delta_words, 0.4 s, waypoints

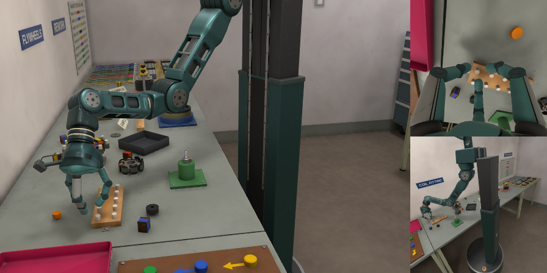R -296 475 845, 0 100 0, 5 0 100, 34, tips 0 -25 152, 22 13 152, -22 13 153. Base. Camera 1321, -1 34 94, 100 2 0

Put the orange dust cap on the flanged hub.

R right 1 up 1 tipaway 0 open 1t500500500i501500500m500500499 B535498438
